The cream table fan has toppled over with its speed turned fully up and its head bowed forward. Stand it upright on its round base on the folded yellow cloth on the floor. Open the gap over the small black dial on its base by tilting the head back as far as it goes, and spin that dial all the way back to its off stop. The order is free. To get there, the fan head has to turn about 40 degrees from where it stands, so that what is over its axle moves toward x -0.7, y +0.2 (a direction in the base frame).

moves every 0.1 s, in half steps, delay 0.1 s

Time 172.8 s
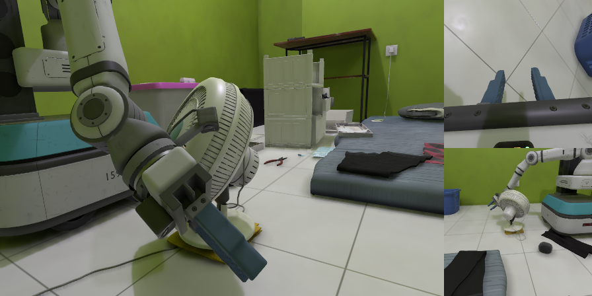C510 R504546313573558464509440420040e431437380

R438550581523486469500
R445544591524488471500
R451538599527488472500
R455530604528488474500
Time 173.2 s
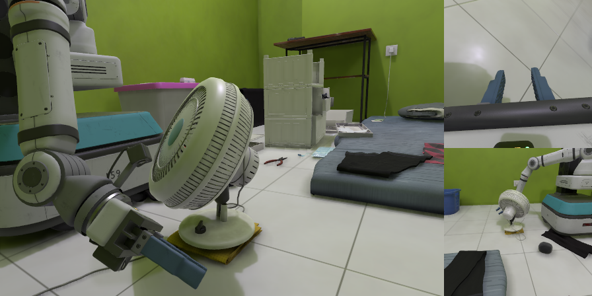C510 R491555329586546480504453412040e422445377

R461524608530488473500
R467518610530488475500
R472514612531488477500
R476508612532490479500
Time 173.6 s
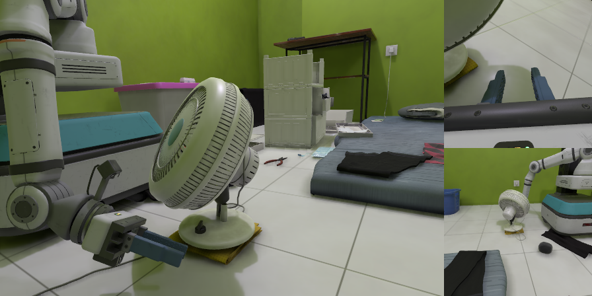C510 R482560351594533495505472404040e417451377

R482504609533490481500
R490500603531490481500
R505500583526492486500
R519502562520494491500
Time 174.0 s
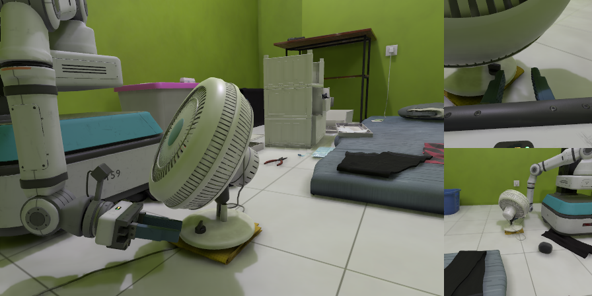C510 R479560372598520507508493401040e417456378

R519502533511496495500
R508500514
hold
hold
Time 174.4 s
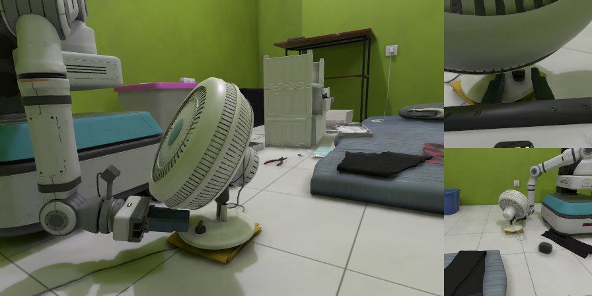C510 R481561379598517510510500401040e419458380

hold
hold
hold
hold
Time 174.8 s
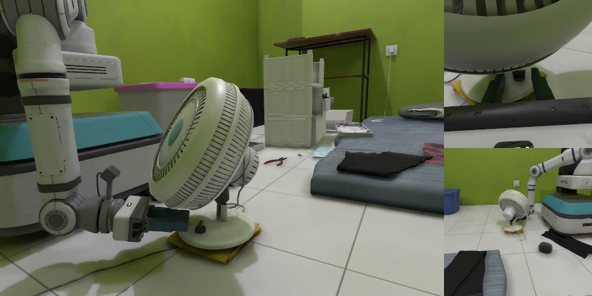C510 R481561379598517510511500401040e419458380

hold
hold
hold
hold
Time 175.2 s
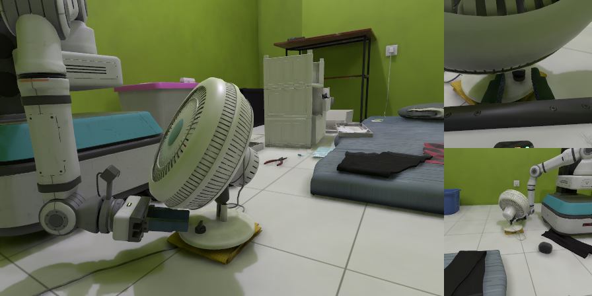C510 R481561378598517510511500401040e419458380

hold
hold
hold
hold
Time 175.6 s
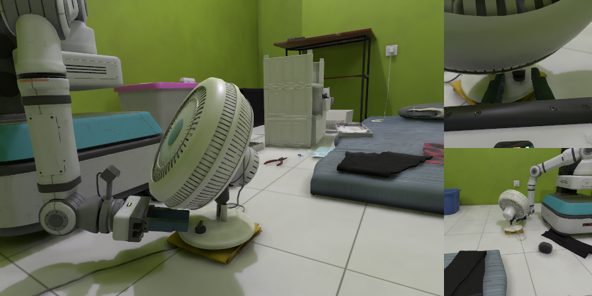C510 R481561378598517510511500401040e419458380

hold
hold
hold
hold
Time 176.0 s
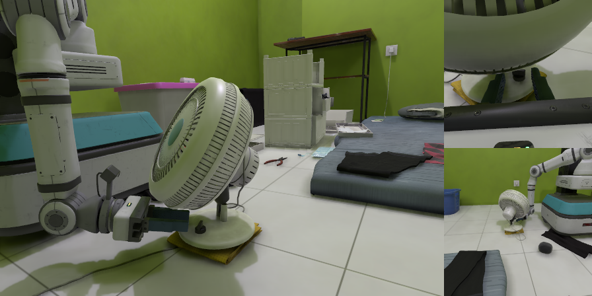C510 R481561378598517510511500401040e419458380

hold
hold
hold
hold
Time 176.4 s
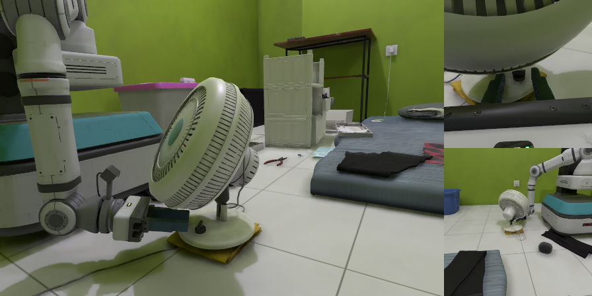C510 R481561378598517510511500401040e419458380

hold
hold
hold
hold
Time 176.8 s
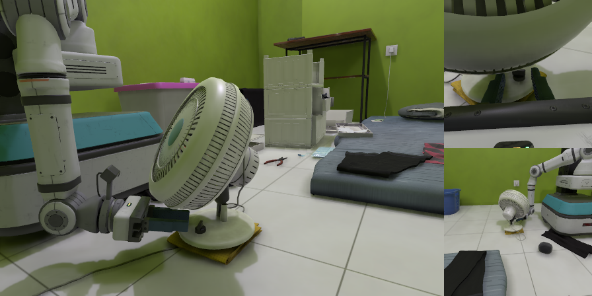C510 R481561378598517510511500401040e419458380

hold
hold
hold
hold
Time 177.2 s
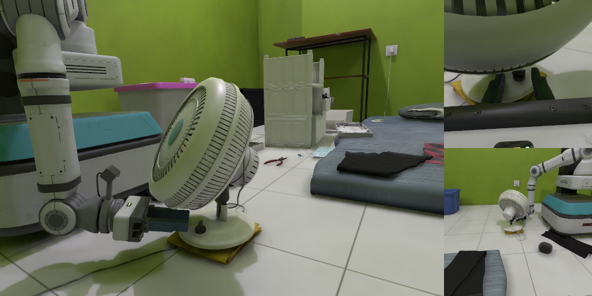C510 R481561378598517510511500401040e419458380

hold
hold
hold
hold
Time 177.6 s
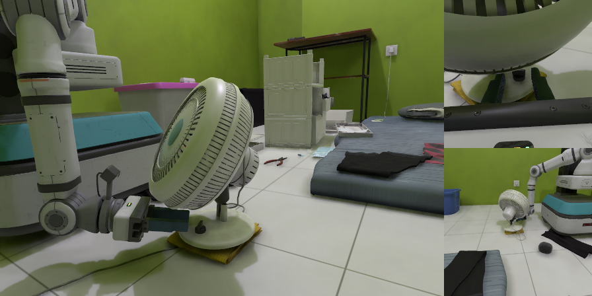C510 R481561378598517510511500401040e419458380

hold
hold
hold
hold
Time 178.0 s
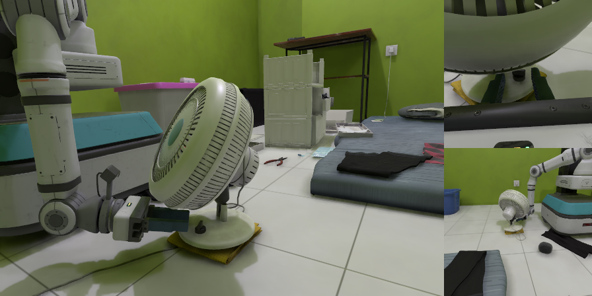C510 R481561378598517510511500401040e419458380

hold
hold
hold
hold
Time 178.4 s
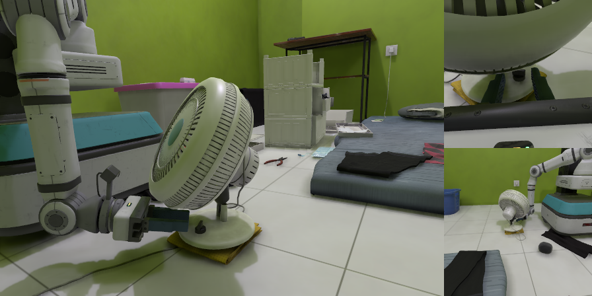C510 R481561378598517510511500401040e419458380

hold
hold
hold
hold
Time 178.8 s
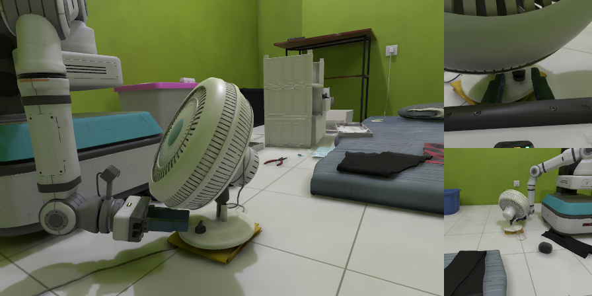C510 R481561378598517510511500401040e419458380

hold
hold
hold
hold
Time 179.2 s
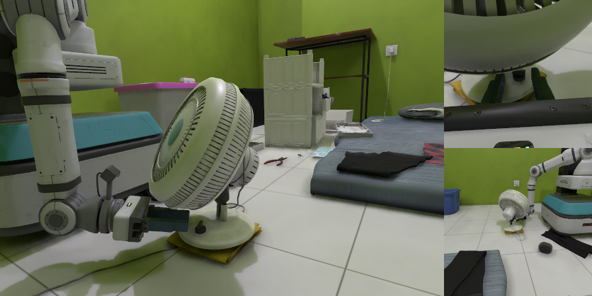C510 R481561378598517510511500401040e419458380

hold
hold
R517500499503512503500
R531502497506524504500
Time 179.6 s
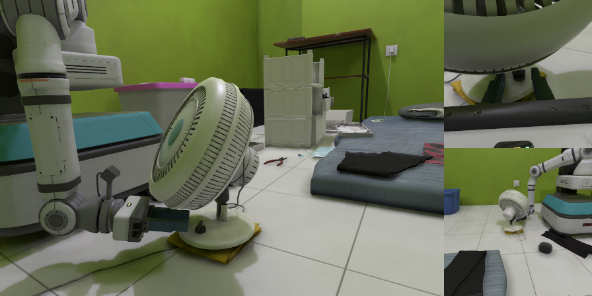C510 R481561378598517510510500400040e420458380

R534504498506532504500
R527504496503534501497
R521502497500530500500
R514502498498522501500
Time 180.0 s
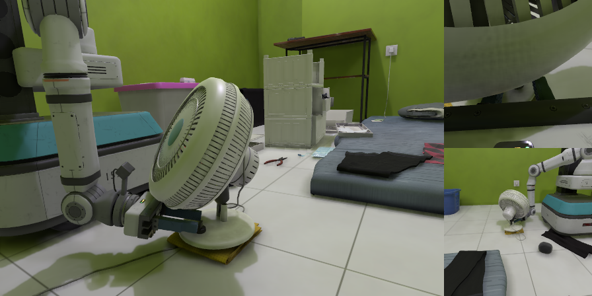C510 R487562378598519489488503401039e430457385

R506500499498512501497
R502500499500506500500
hold
R500500500500500500497
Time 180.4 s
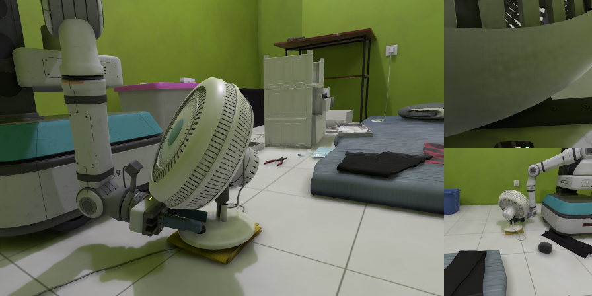C510 R489562378596519481480503402034e433457386

hold
R500500500500500500497
hold
R500500500500500500497
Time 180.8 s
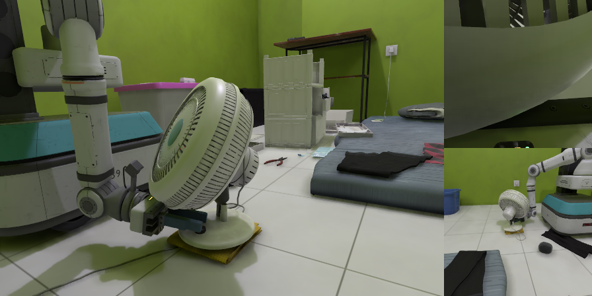C510 R489562378596519481480503402028e433457386

hold
R500498500500500500497
hold
R499498498500500500497
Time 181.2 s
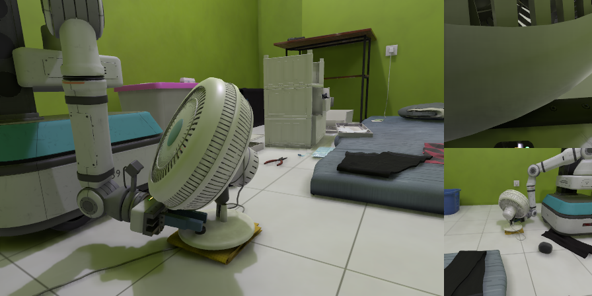C510 R489562378596520481480503402024e433457386

hold
R500500500500498500497
R500500500500486500500
R501500502500472500497
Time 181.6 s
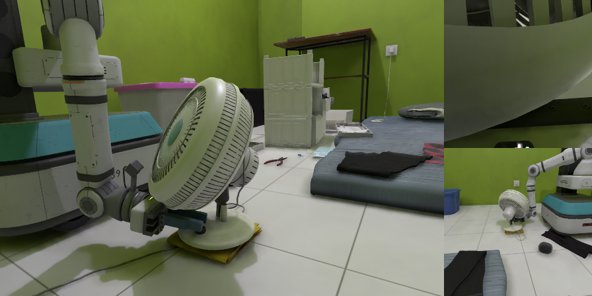C510 R489562378596520482482503402024e431457385

R499500503499464498500
R497500503499464498497
R497500503500464500500
R497500503500462500500
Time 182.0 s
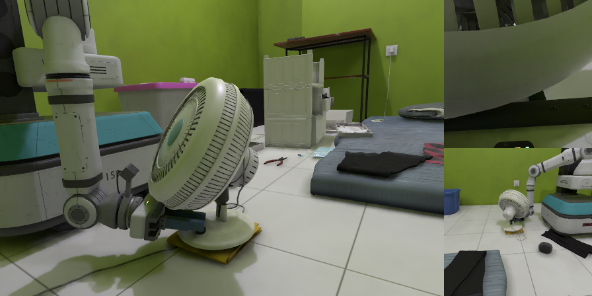C510 R489562378598518506505503400024e426458383

R497500503500462500500
R496500502499464498500
R497500503500464500500
R497500503500464500500
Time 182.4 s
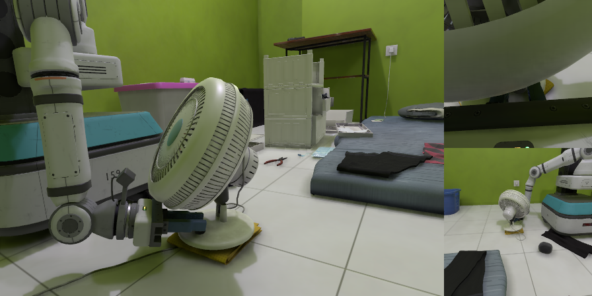C510 R489562379593517531531504405024e422462383

R497500503499464498500
R496500502499464498500
R496500502499464498500
R498500501500466500510
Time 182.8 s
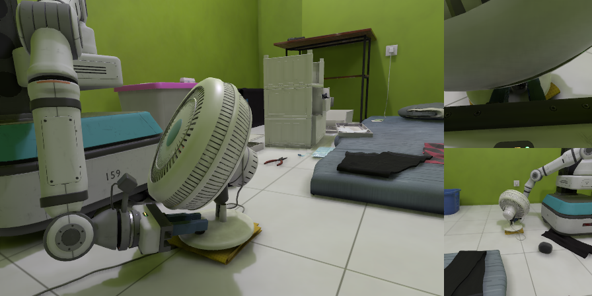C510 R488562380582517554555504416024e421470386

R498500501500478500507
hold
hold
hold
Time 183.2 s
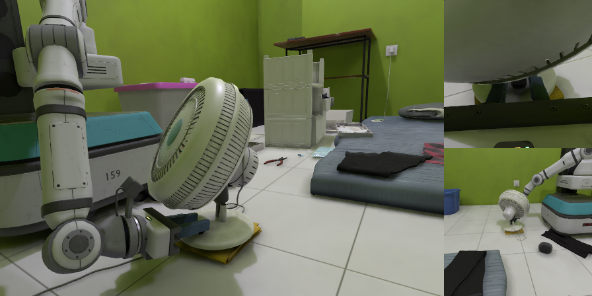C510 R488562380574516565565504424031e421475389

hold
hold
hold
hold
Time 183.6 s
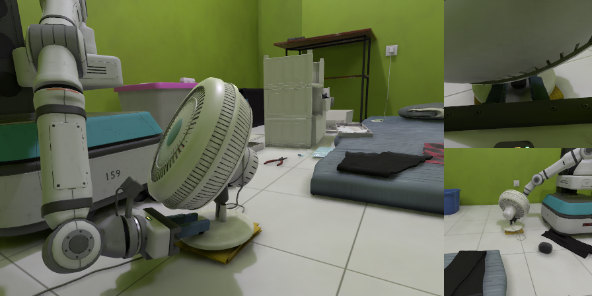C510 R488562380575516565565503424031e421475389

hold
hold
hold
hold
